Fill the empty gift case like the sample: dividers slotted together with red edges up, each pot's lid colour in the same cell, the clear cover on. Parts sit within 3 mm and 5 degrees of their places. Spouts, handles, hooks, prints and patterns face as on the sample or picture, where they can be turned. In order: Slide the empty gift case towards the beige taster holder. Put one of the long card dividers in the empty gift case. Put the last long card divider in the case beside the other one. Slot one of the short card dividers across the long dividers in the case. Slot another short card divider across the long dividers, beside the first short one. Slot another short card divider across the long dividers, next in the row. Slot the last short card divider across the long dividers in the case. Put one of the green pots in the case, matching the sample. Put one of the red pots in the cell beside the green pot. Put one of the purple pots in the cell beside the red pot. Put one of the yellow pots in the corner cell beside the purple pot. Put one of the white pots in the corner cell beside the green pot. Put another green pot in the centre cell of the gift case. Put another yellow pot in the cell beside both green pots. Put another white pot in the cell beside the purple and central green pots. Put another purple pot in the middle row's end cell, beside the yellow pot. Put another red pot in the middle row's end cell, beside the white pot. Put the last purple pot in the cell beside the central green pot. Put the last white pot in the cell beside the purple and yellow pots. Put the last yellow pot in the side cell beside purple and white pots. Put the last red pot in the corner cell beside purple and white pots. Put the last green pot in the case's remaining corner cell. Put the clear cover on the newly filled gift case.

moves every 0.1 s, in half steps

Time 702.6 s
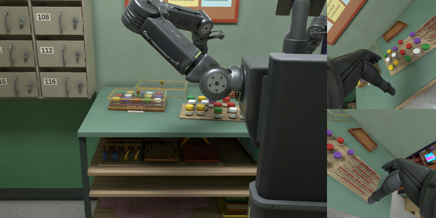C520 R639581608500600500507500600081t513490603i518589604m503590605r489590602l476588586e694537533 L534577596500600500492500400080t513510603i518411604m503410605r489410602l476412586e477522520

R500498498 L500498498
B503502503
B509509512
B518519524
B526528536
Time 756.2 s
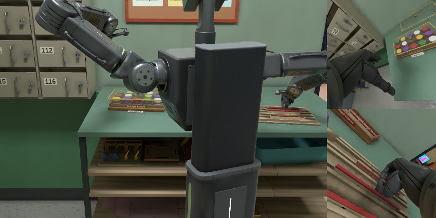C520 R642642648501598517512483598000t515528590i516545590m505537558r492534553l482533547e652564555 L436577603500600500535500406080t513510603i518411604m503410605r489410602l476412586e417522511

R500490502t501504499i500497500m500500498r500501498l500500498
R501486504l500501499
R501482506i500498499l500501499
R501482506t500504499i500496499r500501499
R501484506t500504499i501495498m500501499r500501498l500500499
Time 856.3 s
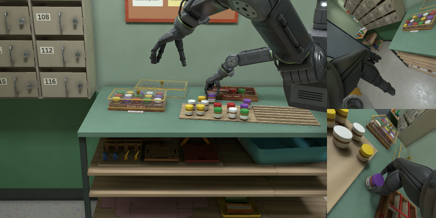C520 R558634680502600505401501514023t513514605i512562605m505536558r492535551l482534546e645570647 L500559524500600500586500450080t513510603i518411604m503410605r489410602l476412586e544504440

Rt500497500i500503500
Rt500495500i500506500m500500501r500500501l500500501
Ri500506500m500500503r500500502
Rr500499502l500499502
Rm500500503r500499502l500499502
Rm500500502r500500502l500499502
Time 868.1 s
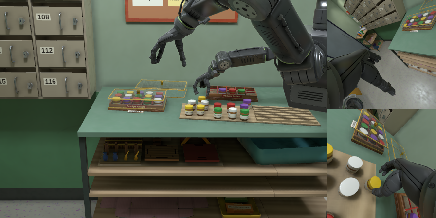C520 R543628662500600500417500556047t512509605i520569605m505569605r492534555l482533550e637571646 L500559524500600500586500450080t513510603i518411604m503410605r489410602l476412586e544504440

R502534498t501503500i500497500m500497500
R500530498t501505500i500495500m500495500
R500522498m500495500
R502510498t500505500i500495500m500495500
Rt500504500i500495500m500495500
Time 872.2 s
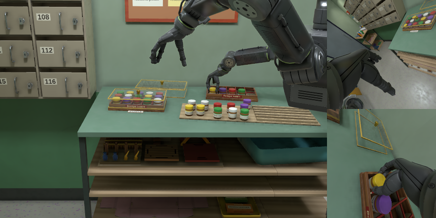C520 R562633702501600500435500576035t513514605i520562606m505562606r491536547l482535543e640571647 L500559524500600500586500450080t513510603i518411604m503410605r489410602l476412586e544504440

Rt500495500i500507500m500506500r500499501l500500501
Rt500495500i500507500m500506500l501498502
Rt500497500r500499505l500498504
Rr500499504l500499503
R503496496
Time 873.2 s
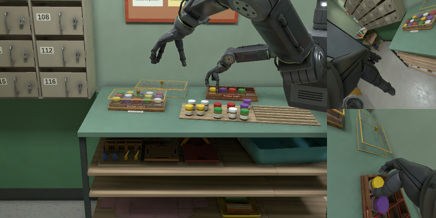C520 R560628699501600500433500574047t513509605i520569606m505569606r492533554l482533548e641569647 L500559524500600500586500450080t513510603i518411604m503410605r489410602l476412586e544504440

R447474409500480502500l500500501e498490502
R434486391500476500500l500500501
R427492377498472500500l500500501
R424498370498470500500l500500501
R422498368498470502500l500500501
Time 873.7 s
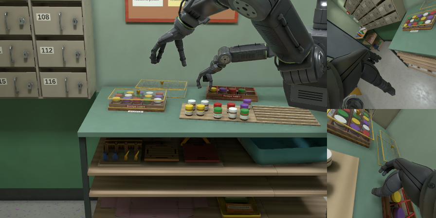C520 R547625676500600500421500561047t513509605i520569606m505569606r492533555l482533549e638569647 L500559524500600500586500450080t513510603i518411604m503410605r489410602l476412586e544504440

R424500370498472502500
R427500377498474502500e445512492
R438502393500476500500
R451504414500480500500
R468504443
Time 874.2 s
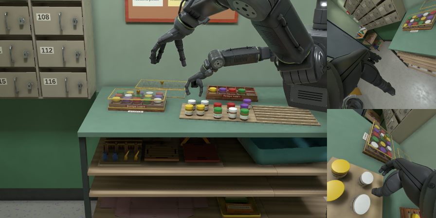C520 R532625651500600500411500545047t513509605i520569606m505569606r492533555l482533550e628572645 L500559524500600500586500450080t513510603i518411604m503410605r489410602l476412586e544504440

R484506467500494500500
R495504485
R501502494500498500500
hold
hold
hold
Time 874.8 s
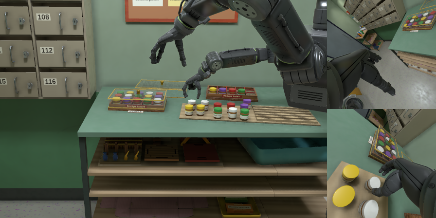C520 R529626647500600500409500542047t513509605i520569606m505569606r492533555l482533550e626573644 L500559524500600500586500450080t513510603i518411604m503410605r489410602l476412586e544504440

hold
hold
R502498500
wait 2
R502508502
R503518505
R504530503
R502534500t500503500i500497500m500497500
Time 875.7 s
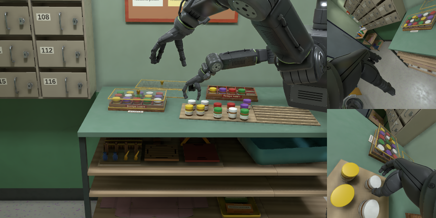C520 R530629648500600500409500542047t513509605i520569606m505569606r492533555l482533550e626574644 L500559524500600500586500450080t513510603i518411604m503410605r489410602l476412586e544504440

R502530498t500505500i500495500m500495500
R502520498t500505500m500495500
R500510498t500504500i500495500m500494500
Rt500504500i500494500m500494500
Rt500504500i500494500m500494500
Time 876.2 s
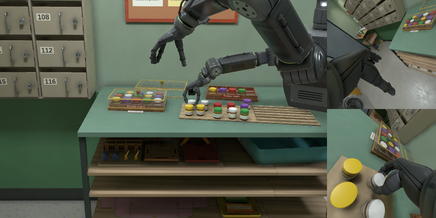C520 R530633648500600500409500542035t513515605i520562606m505561606r492533555l482533550e625576643 L500559524500600500586500450080t513510603i518411604m503410605r489410602l476412586e544504440

R502498500t500499500i500494500m500497500
Rt500504499i499498499m500498499
R502496500t500510498i499497499m500497498r500501499l501500499
R502484498t501516497i499496499m500495498r500500497l501500498
R502468498i499494499
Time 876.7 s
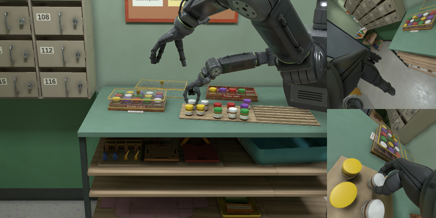C520 R530633648500600500409500542032t513515604i520561605m505560605r492534554l482533549e625575644 L500559524500600500586500450080t513510603i518411604m503410605r489410602l476412586e544504440

R502444498i499493498m500493498l500500498
R506428501i499492498r500500498l500500498
R523430510500504500500r500500498
R544440524500508500500
R574460538500514500500r500500498l500501498
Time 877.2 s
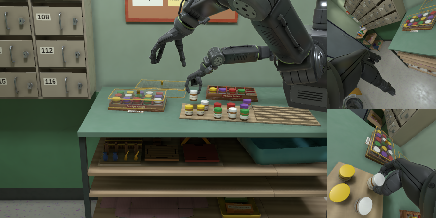C520 R533620650500600500410500544031t513516604i520560605m505559605r492533551l482533546e629570646 L500559524500600500586500450080t513510603i518411604m503410605r489410602l476412586e544504440

R596474552500520500500e585468513
R618488564500524500500
R634494571500526500500r499501498l500501498
R641498574500526500500
R645498577500528500500
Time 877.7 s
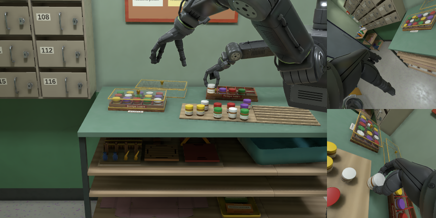C520 R557617664499600500419499558031t513516604i520560605m505559605r492534548l482535543e652563647 L500559524500600500586500450080t513510603i518411604m503410605r489410602l476412586e544504440

R645498577498528500500
R643498577498528498500r500501499
R643498577500528498500
R643500577500528498500
R641500574500528500500
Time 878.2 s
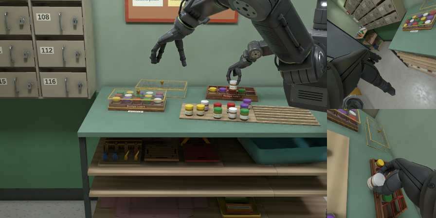C520 R588617681499600500433500574031t513516604i520560605m505559605r492535547l482535543e674553642 L500559524500600500586500450080t513510603i518411604m503410605r489410602l476412586e544504440

R634500571500526500500
R617502562500524498500
R595506550500520498500
R563510532
R536510517502506500500
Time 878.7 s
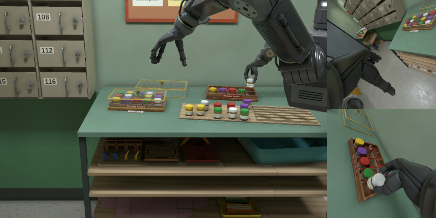C520 R612619694500600499446500584031t513516604i520560605m505559605r492535547l482535543e683546636 L501559524500600500586500450080t513510603i518411604m503410605r489410602l476412586e544504440

hold
hold
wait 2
R500498498
R500500498
R499506496500502498500
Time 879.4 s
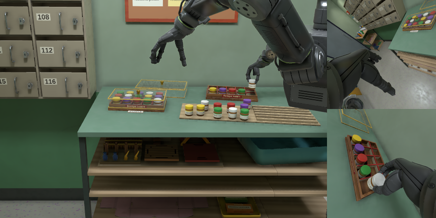C520 R613620695499600500447500585031t513516604i520560605m505559605r492535547l482535543e683546636 L500559524500600500586500450080t513510603i518411604m503410605r489410602l476412586e544504440

R499516496
R499534496
R501546496
R501554496
R501552496
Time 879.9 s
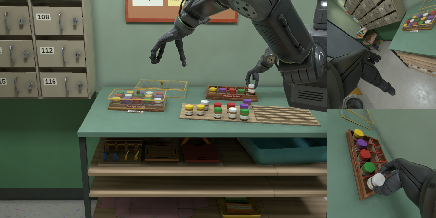C520 R613627695500600500447500585031t513516604i520560605m505559605r492535547l482535543e681548638 L500559524500600500586500450080t513510603i518411604m503410605r489410602l476412586e544504440

R500538498
R500524498t500510498i500495499m500495498r500501500
R500510498500500500500t500503500i500498500m500498500
Rt500499500i500501500m500501500r500499500
Rt500499500i500502500m500502500r500499500
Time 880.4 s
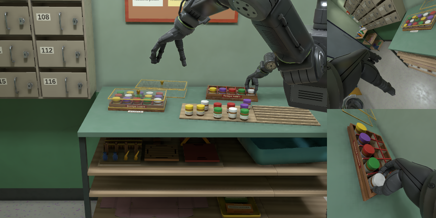C520 R613633695500600500447500585034t513514604i520561605m505560606r492535547l482535543e679550639 L501559524500600500586500450080t513510603i518411604m503410605r489410602l476412586e544504440

Rt500499500i500502500m500502500
Rt500498500i500503500m500503500
R500496498t500495500i500506500m500507500r500500501l500500501
Ri500506500m500507500l501498502
Rt500497500r500499505l500498504
Rr500499504l500499503
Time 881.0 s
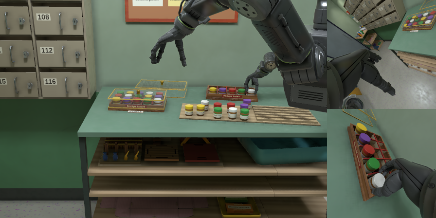C520 R613633695500600500447500585046t512509604i520568605m505568605r492534549l482533545e679550639 L500559524500600500586500450080t513510603i518411604m503410605r489410602l476412586e544504440

hold
Rr500501503l500500501
Rr500501503l500500501
R501498496l500500501
Rr500500502l500500501
